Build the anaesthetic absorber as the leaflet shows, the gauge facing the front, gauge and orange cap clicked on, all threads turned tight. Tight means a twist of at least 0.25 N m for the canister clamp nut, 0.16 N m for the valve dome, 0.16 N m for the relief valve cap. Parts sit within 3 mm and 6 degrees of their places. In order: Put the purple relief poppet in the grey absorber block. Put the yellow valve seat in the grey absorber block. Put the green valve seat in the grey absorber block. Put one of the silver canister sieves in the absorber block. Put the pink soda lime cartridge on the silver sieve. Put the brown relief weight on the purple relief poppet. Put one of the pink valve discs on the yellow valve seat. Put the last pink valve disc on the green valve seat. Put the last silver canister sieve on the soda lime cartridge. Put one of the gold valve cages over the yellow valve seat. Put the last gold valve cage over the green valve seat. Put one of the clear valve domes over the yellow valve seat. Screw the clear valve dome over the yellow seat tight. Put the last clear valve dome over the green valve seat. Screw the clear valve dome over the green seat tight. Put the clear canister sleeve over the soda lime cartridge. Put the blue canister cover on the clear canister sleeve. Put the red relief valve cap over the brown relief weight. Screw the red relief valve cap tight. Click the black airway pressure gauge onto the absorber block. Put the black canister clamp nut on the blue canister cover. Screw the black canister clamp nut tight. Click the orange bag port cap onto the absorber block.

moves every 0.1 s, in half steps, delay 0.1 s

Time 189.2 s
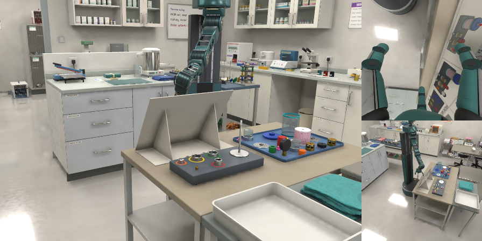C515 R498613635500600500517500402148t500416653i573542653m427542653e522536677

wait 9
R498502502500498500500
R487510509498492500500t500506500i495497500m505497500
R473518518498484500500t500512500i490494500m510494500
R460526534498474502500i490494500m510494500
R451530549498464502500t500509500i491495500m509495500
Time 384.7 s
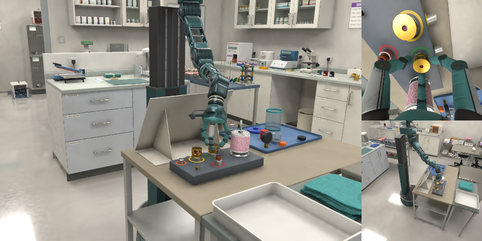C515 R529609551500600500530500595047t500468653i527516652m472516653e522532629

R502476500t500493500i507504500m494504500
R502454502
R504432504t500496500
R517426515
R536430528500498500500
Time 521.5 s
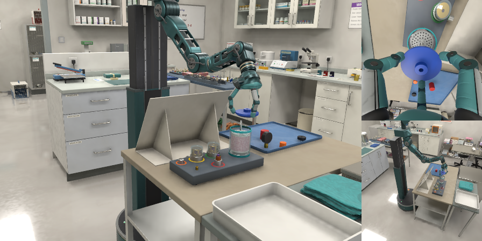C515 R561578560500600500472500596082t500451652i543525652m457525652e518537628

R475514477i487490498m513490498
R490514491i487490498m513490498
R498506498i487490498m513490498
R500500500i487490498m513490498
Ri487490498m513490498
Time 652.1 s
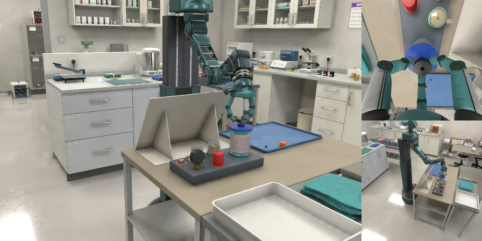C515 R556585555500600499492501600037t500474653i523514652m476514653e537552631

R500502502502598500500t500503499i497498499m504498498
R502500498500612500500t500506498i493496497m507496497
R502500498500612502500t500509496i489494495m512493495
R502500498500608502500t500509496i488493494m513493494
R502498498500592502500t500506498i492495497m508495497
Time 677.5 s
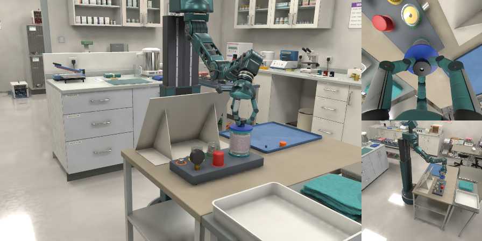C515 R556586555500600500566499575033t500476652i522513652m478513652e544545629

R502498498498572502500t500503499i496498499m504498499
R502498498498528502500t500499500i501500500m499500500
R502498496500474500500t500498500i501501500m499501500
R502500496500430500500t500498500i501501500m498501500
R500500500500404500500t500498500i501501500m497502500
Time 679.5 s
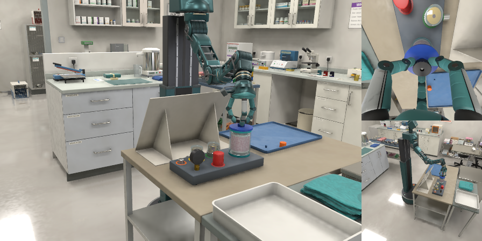C515 R556586555500600500513500599033t500476651i521512651m478513652e538551631

R500498500500612500500t500516493i478488488m524486487
R500498500500608502500t500518491i475486485m526485484
R500498500500602502500t500517492i476486486m525486486
R502498500498568502500t500507497i489494495m511494495
R502498500498528500500t500499500i500500501m499500500
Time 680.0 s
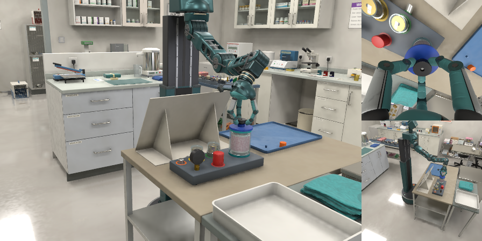C515 R556586555500600500589500546032t500477651i521512651m478513651e547536625

Rt500499500i501501500m499501500
R502498498500498500500t500498500i501501500m498501500
R502500498500468500500t500498500i501501499
R502500498500428500500m499501500
R498502502500404500500
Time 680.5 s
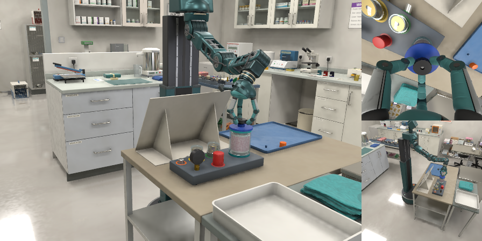C515 R556586555500600500583500555038t500473651i524514652m476514652e547535624

R498500502500394500500
R498500500500390500500
R498502500500388500500t500501500
R496502498500412500500t500497501i498499501m503498501
R498500498500456500500i494496501
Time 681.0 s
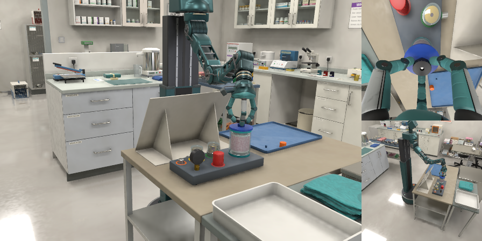C515 R556586555500600500501500600039t500473651i524514651m475514652e539551631

Ri502501501
Rt500505499i496497498m506496497
R500502500500514498500t500516495i483490491m519489490
R498502500500536500500t500525489i471484482m529483481
R498500500500550500500t500522489i470483481m530482480
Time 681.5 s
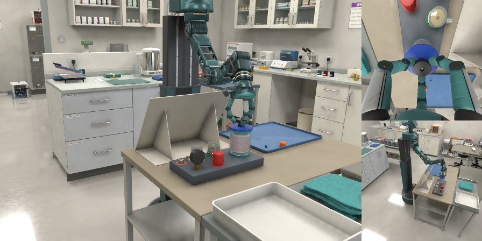C515 R556586555500600500497500600033t500477651i522513651m478513652e537552631

R500498500500556500500t500520490
R500498500500556500500t500519490
R500498500500556502500
R500498500500556502500
R500498498500556500500
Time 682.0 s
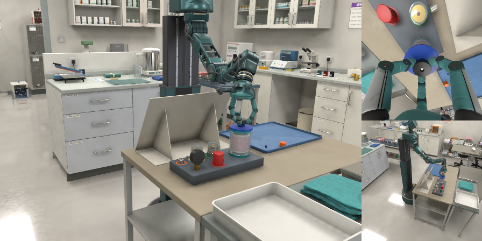C515 R556587555500600500546500589031t500478650i521512651m478513651e542548630

R500498498500556500500
R502498498498556502500
R502498498498556502500
R502496498500556500500
R500496498500542500500t500510496i484492493m517491492
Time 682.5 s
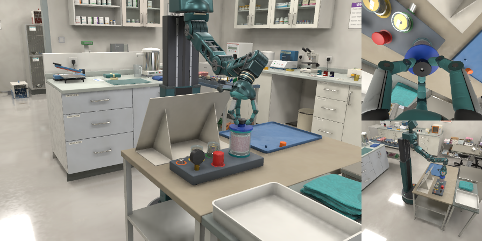C515 R556587555500600500584500554031t500478650i521512651m478513651e546539626

R502498498500522500500t500501500i499500500m501500500
Rt500499500i501500500m499500500
R502498498t500499500i501500500m499501500
R502500498500478498500t500499499i501500499m499501499
R502500498500438498500
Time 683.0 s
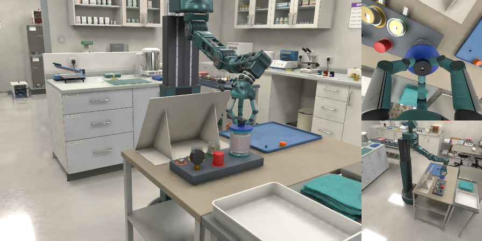C515 R556586555500600500591500542036t500475651i524514652m476514652e548532623

R502502500500410500500m499500500
R500500502500396500500
R498500502500390500500i499499500
R498500500500388500500
R498500498500400500500t500495502i503501501m502499501
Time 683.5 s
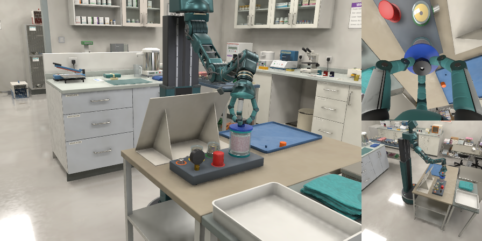C515 R556586555500600500526500597038t500474650i524514651m476514652e541549630

R500502500498442500500m503498501
Rt500496502i501501501m500500501
Rt500510497i486492495m513492494
R496500500502508500500t500521492i474485487m524486486
R496500500502528500500t500525488i469482481m531482479
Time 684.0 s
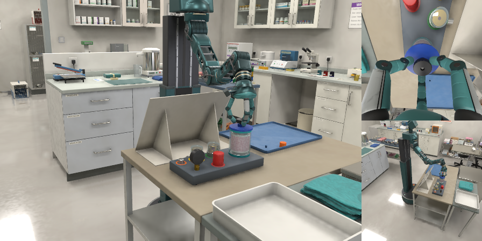C515 R556586555500600500491500600034t500475651i523513651m478513652e537552632

R496498498500546500500t500520490
R496498500500556500500t500518491i472484483m528484482
R496496500500558500500t500517492i473485484m527485483
R496496500500556500500t500519490i472484482m529484481
R498498500500556502500
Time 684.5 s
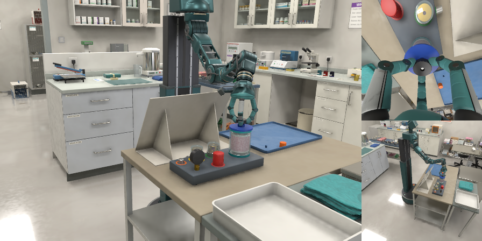C515 R556587555501600500534500594031t500477650i522512651m479512651e541550631

R498496500500556502500t500518491
R498496500500556500500i472484483m528484482
R498496500500556500500t500512495i479488489m521488488
R498496500500556500500i477488488m522488488
R498496500500556500500i479489489m521489489
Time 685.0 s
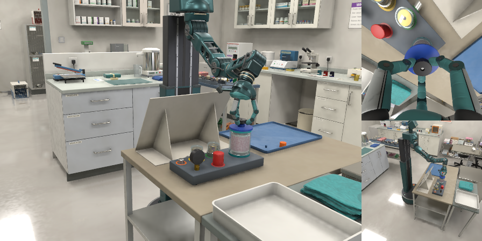C515 R556587555500600500576500565032t500477650i522513651m479512651e545542627

R498496500500550500500t500508497i485492493m515492493
R500496500500528502500t500502499i496498499m504498499
R500498500500510500500t500499500i501500500m499500500
Rt500499500m499501500
R500498500500488500500t500499500i501500500
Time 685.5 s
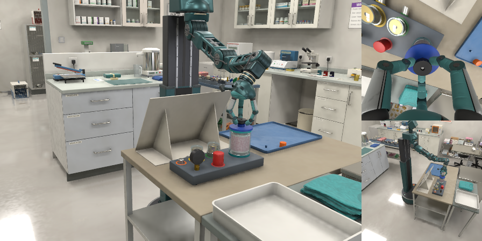C515 R556586555500600500591500541034t500476650i523513651m478513652e548532623

R502500500500452500500
R502502502500418500500m500500499
R498502502500398500500i499499499
R498500500500390498500
R500500500500388498500
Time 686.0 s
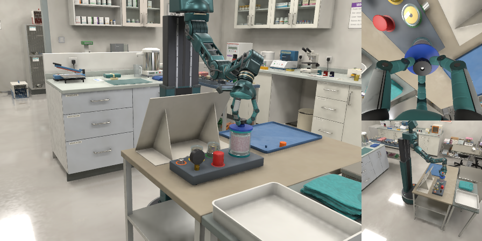C515 R556586555500600500551500586037t500474651i524514651m477513651e544545629

R498500500498392500500t500496502i501500502m499501502
R498500500498430500500i502501501m498501501
R500500500500472500500t500505499i490495497m509495497
Rt500519492i477487488m523487488
Rt500501501i500500501m499501501
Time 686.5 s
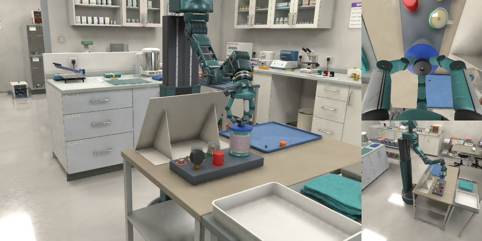C515 R556586555500600500490500600039t500472652i524514652m476514652e537552632

Rt500501500i496498499m504498499
R498500500t500511496i484491493m517490493
Rt500522489i472484483m529483483
Rt500523488i470483481m531482480
R500500500500504500500
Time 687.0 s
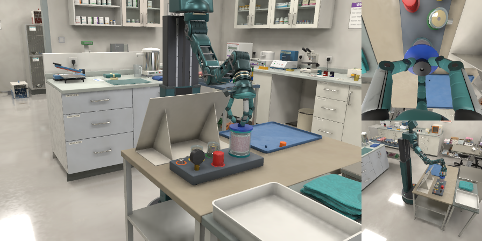C515 R556586555500600500490500600031t500477651i521512651m478513651e537552631

R500500500500522500500
R500500500500542500500
R500500500500554500500
R500500500500556500500
R500500500500556502500
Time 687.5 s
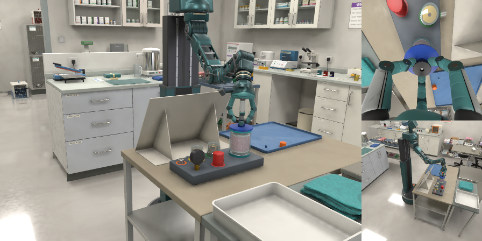C515 R556586555501600500521500598031t500477651i520512651m478513651e539551631

R502500500500556502500
R502498498500556500500
R502498498500554500500
R502498498498544502500
R502498498498530502500i471485481
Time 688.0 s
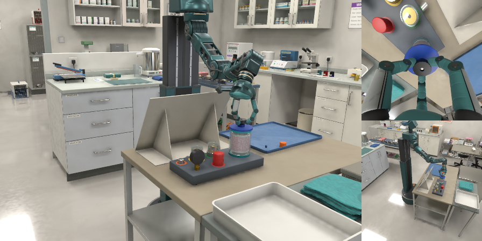C515 R556586555500600500565500576031t500478651i521512651m478513651e544545628

R502498498500522500500i471485481
R502498498500520498500i470485481
R502498498500520500500i470485481
R502498498500520500500i470485481m531483479
R502498498500520500500i470485481m531483479
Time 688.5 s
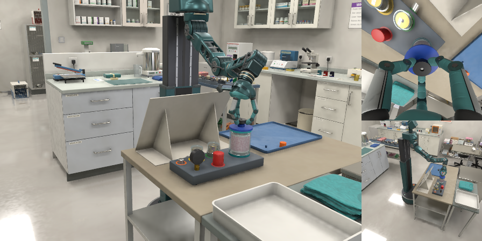C515 R556586555500600500578500563031t500477651i521512651m478513651e546541627

R502498498500520500500t500521490i470485482m531483480
R500500500500498500500i470485481m531483480
Ri470485481m531483480
Ri470486481m531483480
Ri470486481
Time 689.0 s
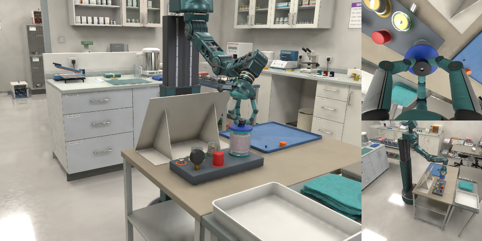C515 R556586555500600500580500560031t500477651i521512651m478513651e546539626

Ri470486481
R500500500500502500500i470486481m531483479
R502498498500510500500i470486481m531483479
R502496496500518500500i470486481m531483479
R502494496498520500500i470486481m531483480
R502494496498520500500i470486481m531483480
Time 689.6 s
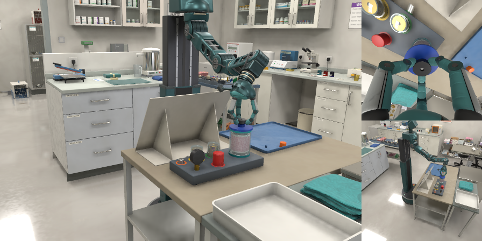C515 R556586555500600501585500553031t500477651i521512651m478513651e547537625

R502494496498514500500i470486481m532483480
Ri469486481m532483480
Ri469486481m532484480
Ri469486481m532484479
R500500500500500500500i469486481m532484479
Ri469487481m532484480
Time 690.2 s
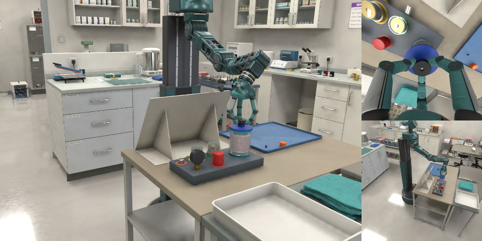C515 R556586555500600500588500548031t500477651i521512651m478513651e547535624

Ri469487481m532484480
Ri469487481m532484480
R500500500500500500500i469487481m532484480
Ri469487481m532484480
Ri469487481m532484480
Ri469487481m532484480
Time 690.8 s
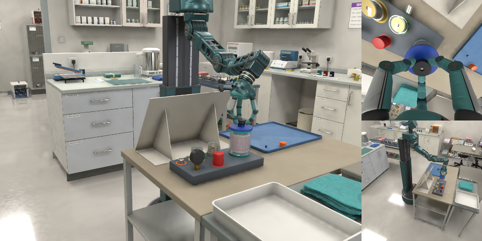C515 R556586555500600500587500550031t500477651i521512651m478513651e547536625

Ri469487481m532484480
R500498498500504500500t500512495i482493491m519490491
R502496498500508500500t500501500i498499500m502499500
R502496496500510500500t500499500i501500500m499500500
R502496496t500499500i501500500m499501500
R502498496498484498500t500498499i501500499m499501499
R504498498500442498500i500500499m499501499
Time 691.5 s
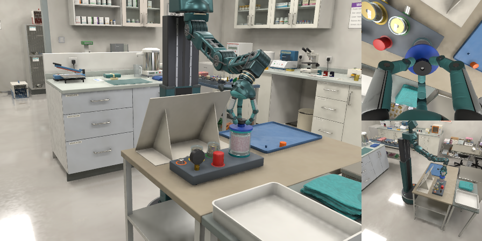C515 R556586555500600500589500546036t500476651i524514652m476514652e547534624

R502500500500410500500t500498500
R500500502500398500500t500499500
R498500502500396500500
R496500500500394500500i499499499
R498500498498410500500t500501502i502501501m501499502
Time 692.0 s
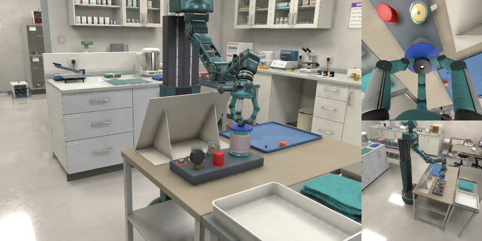C515 R557586555500600501533499594039t500473651i525514651m475514651e541549630

R498502498498450500500t500503501m506497501
Rm507496501
Rt500505500m499500500
R498500500502510500500t500504500
R498500500502530500500t500507497i490494496m511494495
